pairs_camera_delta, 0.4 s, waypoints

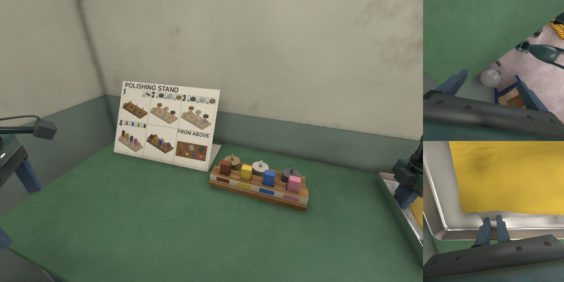R 563 180 576, 1 86 51, -11 51 -85, 14. L -330 118 331, 0 86 52, 33 49 -81, 109. Base. Head -6 31. Camera 472, 0 -85 -52

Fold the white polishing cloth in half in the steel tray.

R: position x=+0 y=+3 z=+2 rotation rx=+0.0 ry=-0.4 rz=-0.3 grip=-7 | L: position x=+1 y=+0 z=+0 rotation rx=+0.0 ry=+0.0 rz=+0.0 | head pan=+0.0 tilt=+0.1
